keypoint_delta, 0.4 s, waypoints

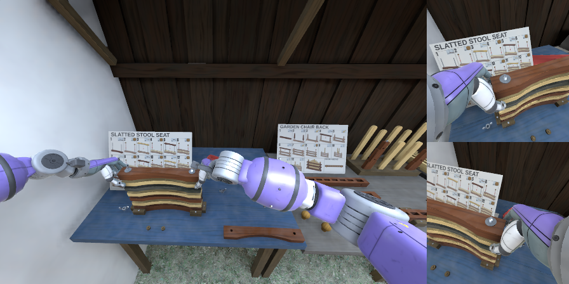R -60 422 377, -45 89 1, 2 0 100, 21, tips 15 21 124, 14 72 125, 7 43 68, -10 41 60. L -339 422 384, 45 89 -2, -3 0 -100, 21, tips 15 -23 124, 15 -74 125, 6 -44 65, -10 -42 58. Base. Head 2 33. Camera 1449, 0 55 84, 100 0 0

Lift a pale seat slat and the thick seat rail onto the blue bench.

R500476500500500515499500486t502519496i503481496m500501496r500502496 L500475500500500515499499486t502480495i503520495m500499497r500499498 B500500500
